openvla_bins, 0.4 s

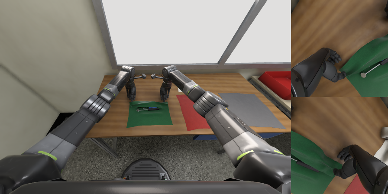R 136 18 743, 1 99 16, -2 -16 99, 40, tips 15 20 124, 21 74 125, 4 74 125, -13 75 121, -27 77 109. L -97 17 744, -3 99 15, -4 15 -99, 40, tips 15 -19 124, 21 -75 126, 4 -74 125, -13 -75 121, -27 -77 109. Base. Head 0 49. Camera 1445, 0 -65 -76

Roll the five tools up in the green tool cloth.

128 131 125 128 128 128 106 128 128 128 128 128 128 128 128 128 128 128 128 128 128 128 128 131 125 128 128 128 106 128 128 128 128 128 128 127 128 128 128 128 128 128 128 128 128 128 128 128 128
